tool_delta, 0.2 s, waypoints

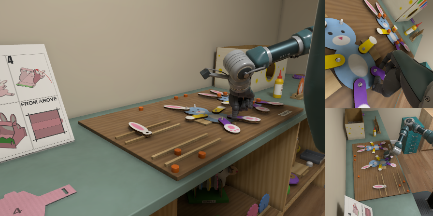R 256 293 829, 6 100 -2, 38 -1 92, 11, tips 17 29 106, 17 66 108, 6 45 63, -10 42 56, -22 41 51. Base. Camera 312, 0 30 95, 100 -1 0

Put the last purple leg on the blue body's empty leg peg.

R500500500500500500489t500501500i501497499m500500500r499500500l500500500 B500500500
